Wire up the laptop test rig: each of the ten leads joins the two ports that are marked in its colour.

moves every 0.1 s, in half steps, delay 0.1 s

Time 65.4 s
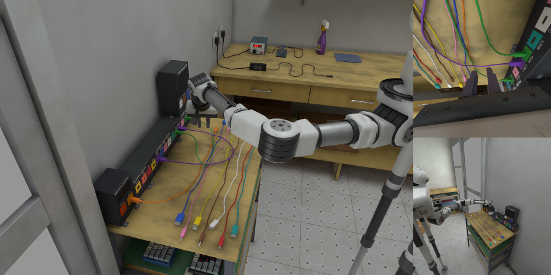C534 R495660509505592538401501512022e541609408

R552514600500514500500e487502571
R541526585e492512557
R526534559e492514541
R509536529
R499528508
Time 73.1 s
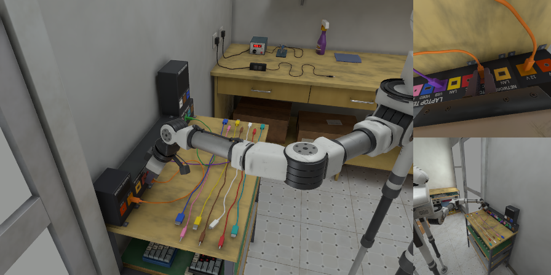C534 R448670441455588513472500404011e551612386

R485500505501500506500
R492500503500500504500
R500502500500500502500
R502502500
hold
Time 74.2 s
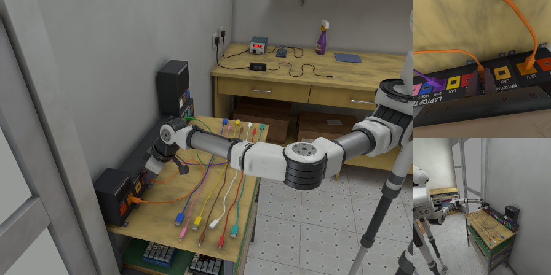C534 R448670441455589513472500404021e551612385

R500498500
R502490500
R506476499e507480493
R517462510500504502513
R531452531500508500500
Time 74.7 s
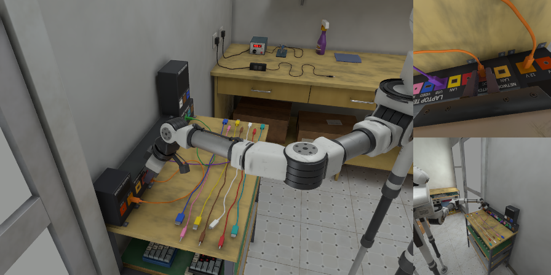C534 R448668441455588513472500404018e551610385

R546456559498518500500
R560470585498530500500e500482500
R566486601498540498500e495490508
R565496607496548498500e488496519
R562502605496550498500e488506521
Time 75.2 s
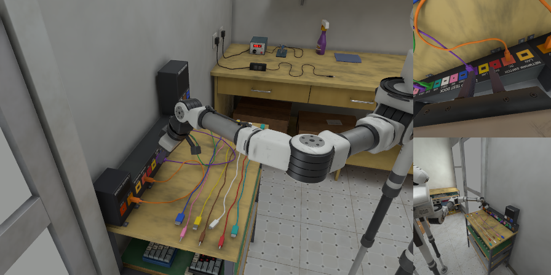C534 R463659460460589523449499414031e551605385

R560500599498552498500e483508526
R559500593498552498500e481512530
R557500590498552498500e480510534
R555502588496550498500
R555502586496550498500
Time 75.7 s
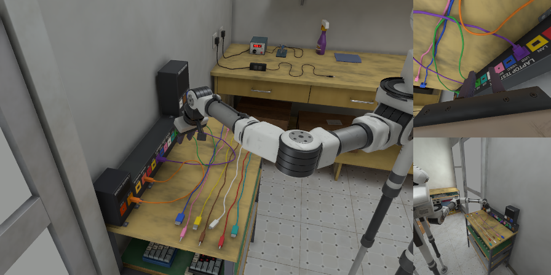C534 R477659484474590535417498444031e547606391

R557500586498550498500
R557502586498550498500e479510552
R559500591498552498500e477504562
R563500595496552498500e479504570
R566500599496550498500e480510578
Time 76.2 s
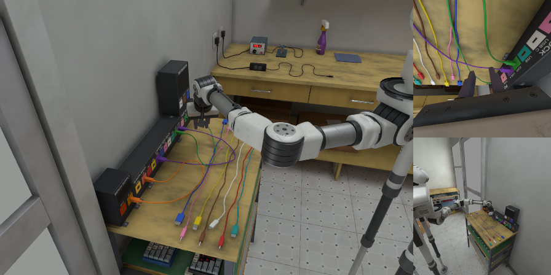C534 R494659509496591540400499492031e540610409

R568500604498546498500e481504590
R567504606498538498500e487504589
R565506605498528500500e491506592
R558512597500516500500e496502582
R548524583500506500500
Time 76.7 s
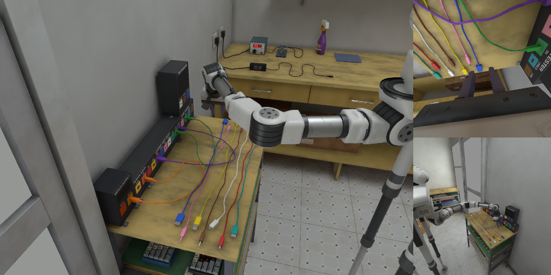C534 R512660537511592537404501528031e537611433

R530532557
R511534531
R501528510
R498516502
R498504498
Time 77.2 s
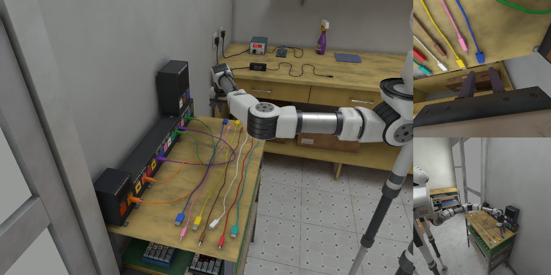C534 R517668548512592537404501528031e537615440

hold
hold
R500512500
R500526498
R502542498e500514498
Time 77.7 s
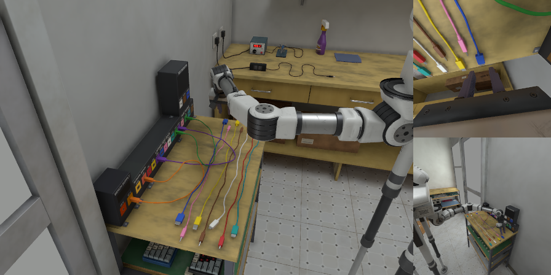C534 R517669547512592537404501528031e537615439

R502550498
R500546500
R500536500
R500520500
hold
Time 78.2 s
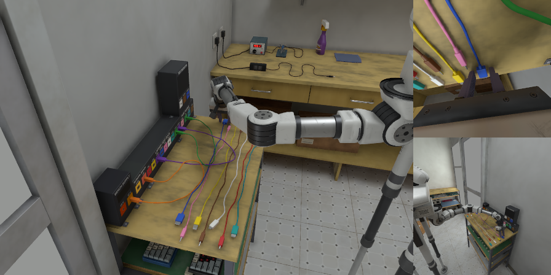C534 R517680547512592537404501528031e537621439

hold
R500502500500500502469
hold
R500502500500500500500
hold
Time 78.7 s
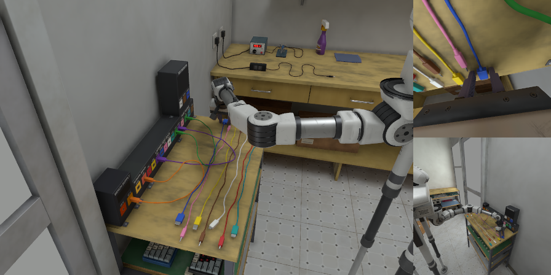C534 R517680547511592537404500529025e537621439

hold
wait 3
R498488498
R498470496500496500500
R498454496500482500500
R498450496500468500500e498462482
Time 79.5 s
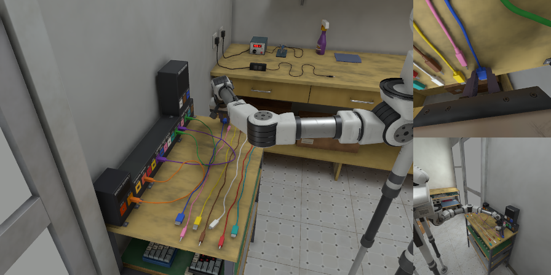C534 R517678546511592537404500527020e537620438

R494450495500458500500e498454482
R490450495500452498500e499450488
R488452497500450498500
R484456496500450500500
R482458496500450500500
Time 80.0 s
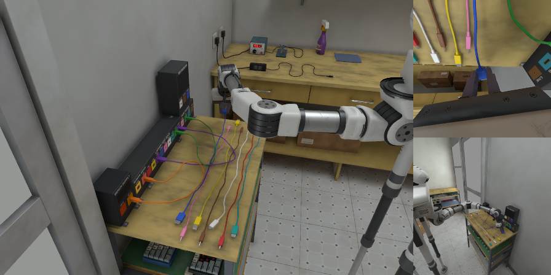C534 R515664545495592538401501485020e537606434

R480462496500448500500
R476464498500448500500e505460515
R472466499500448500500e506460519
R472468499500448500500e508462523
R470472497500448500500e507468525
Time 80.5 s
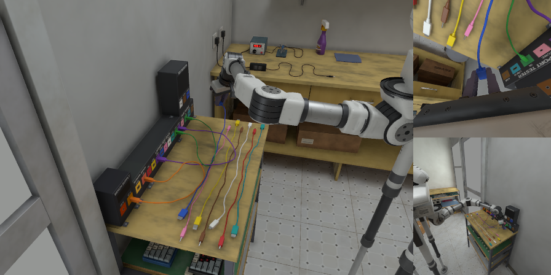C534 R508654544477592531419500441020e538596438

R464472498500448500500e509470529
R462472500500450500500
R458472500500450500500
R452476501500450502500
R445490508500460502500
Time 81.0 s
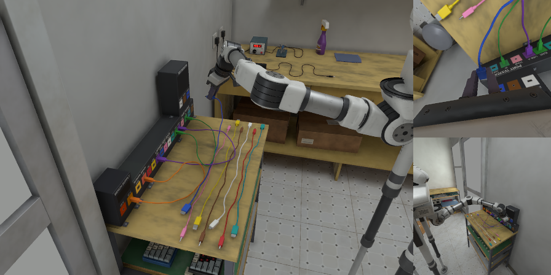C534 R498646544466592517455500411020e541591448

R440504514500472500500
R446510513500486500500e507510545
R459506510
R479498506
R492500501500500500500
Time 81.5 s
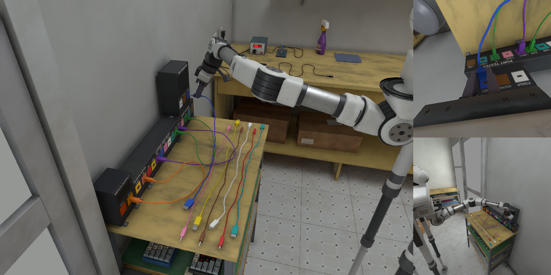C534 R485647547463592511471499404020e542593457

hold
hold
hold
hold
R498500502
R494500501
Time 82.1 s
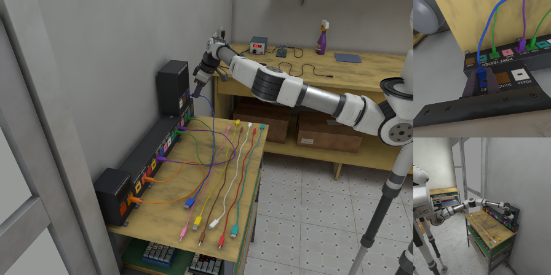C534 R484647547463592511471499404020e542594458

R492502501
R492502501
R492500503
R490500503
R490500503
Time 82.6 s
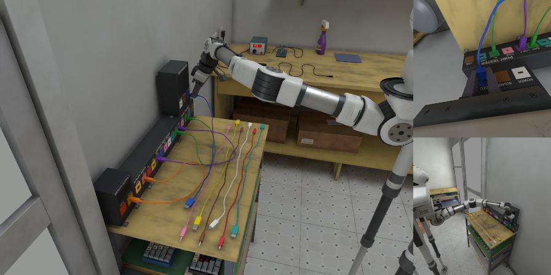C534 R482647548463592510471499404020e543595460

R490500503
R490500503
hold
hold
hold
R488500503502498504500
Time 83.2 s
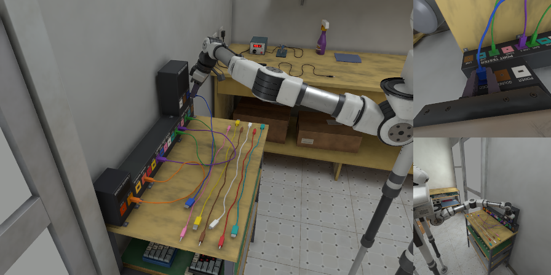C534 R481647548464593510471499404020e543595461

R482498502
R476498502503498506500
R474496501503498508500
R478496498503498508500
R480496498
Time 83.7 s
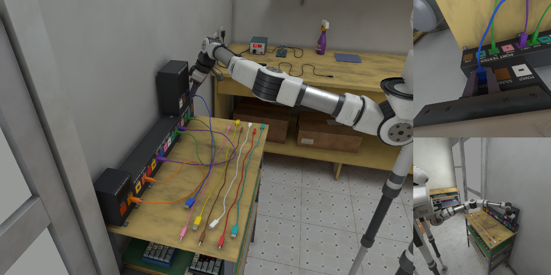C534 R480647548463592510472499404020e543596462

R492498499502500504500
R502500500500500500500
R504500500
hold
R502500498
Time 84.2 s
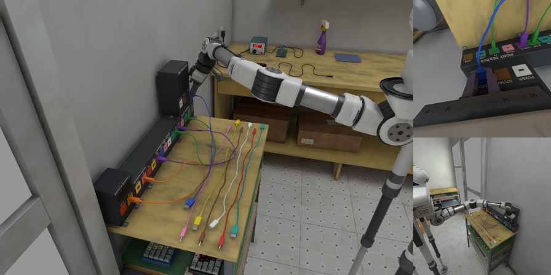C534 R480647548462592511472500404020e543596461

hold
R500500500500500500500
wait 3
R502500500500500500510
R502500500500500500507
hold
hold
R500498500
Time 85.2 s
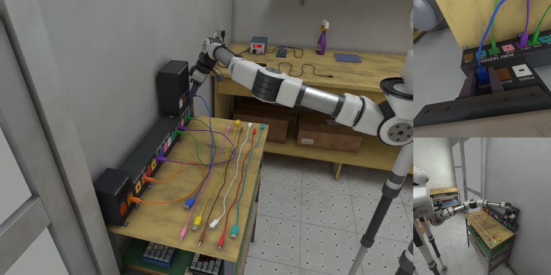C534 R480647548462592511472500404027e543596461

R502486498
R509472495500500498504
R511462471500496498500
R512462441500490500500
R508476408500480500500e489466414
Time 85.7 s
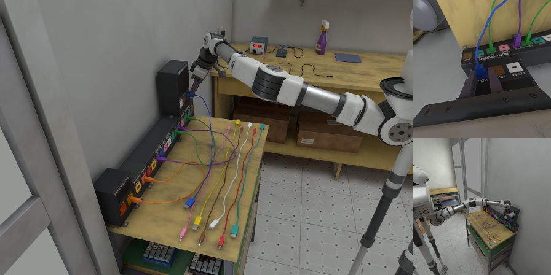C534 R482641544462592510474500403027e543593458

R504498386500470500500e490470402
R499516373500460500500e494480401
R497524369500454500500e498486407
R499526371500450498500e502490418
R499524373500448498500e506492424
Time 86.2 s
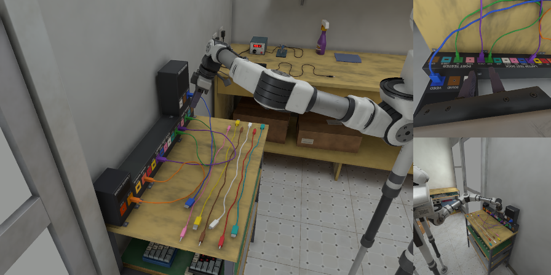C534 R483642513460592497507500400031e541586433

R501526375498446498500e509494431
R500524379498446498500e511494437
R502524382500448498500e513496437
R500522379500448500500e515498437
R501524375498448500500e519500436
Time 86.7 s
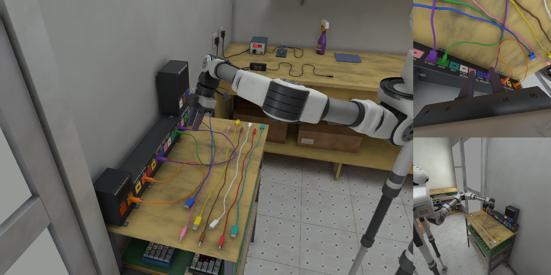C534 R483649477468592478557500418031e544585411

R503524374500450498500e521502436
R503524374500454498500e523502434
R503524374500458500500e525504434
R501528373500466500500e529508433
R499532377500476498500e533510433
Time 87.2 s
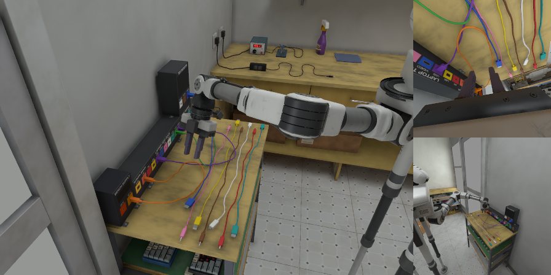C534 R484656443479592467585500447031e551586393

R497538393498488498500e530514441
R497544413498496500500e523520452
R495544447e513520471
R494540477e501518490
R494526495
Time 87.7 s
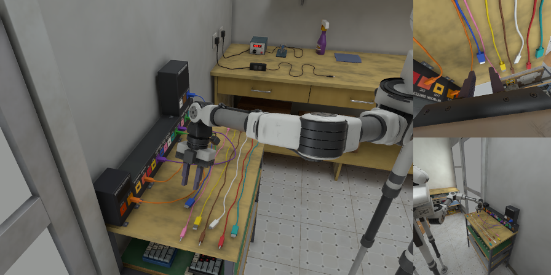C534 R483667424482592465587499452031e556590383

hold
hold
hold
hold
R495506487500500500497
R489514475
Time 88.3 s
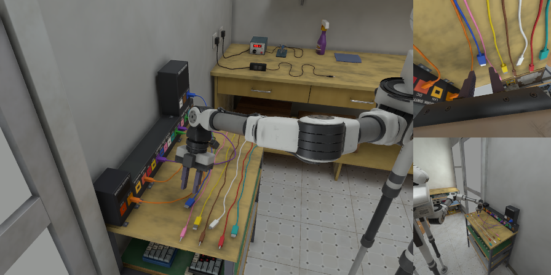C534 R483668424482592465587499451031e555591383

R483518466
R482518464
R480520464
R482520464e503512492
R483526470e503510494
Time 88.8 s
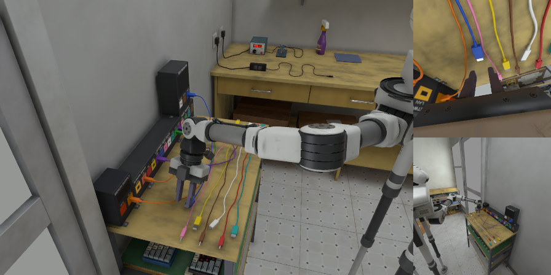C534 R477673414482592466588499452028e556595380

R490530479
R498532498
R509526515
R515516528
R517506530500500500510
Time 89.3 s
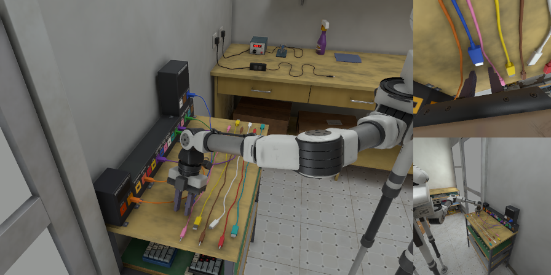C534 R478680415482592465587499452028e555599380

R512500519
hold
R500500500
hold
hold
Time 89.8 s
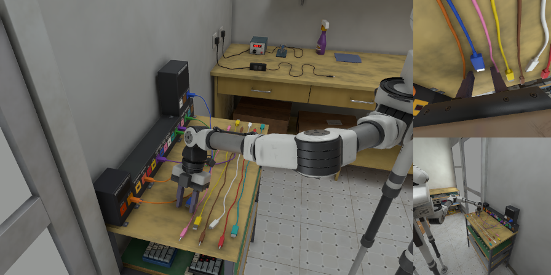C534 R479680417482592466587499452038e555599381

hold
hold
R505500509
R510500519e497494506
R513500528e495492510
R515500528e495492510
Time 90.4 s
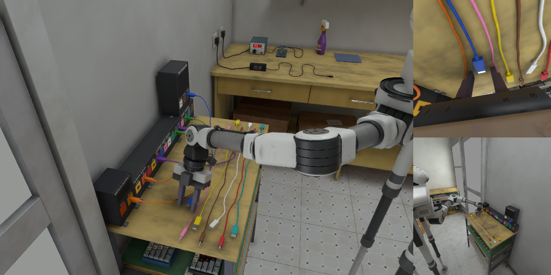C534 R481680421482592466587499452038e554598382

R515498526
R512498521
R507500513
hold
hold
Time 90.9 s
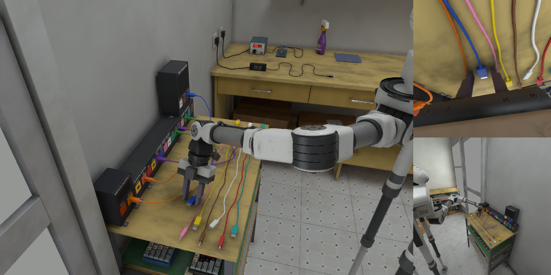C534 R484680425482592465587499452038e554598383

R500500500
hold
R502502504
R503502508500498500463
R503502506
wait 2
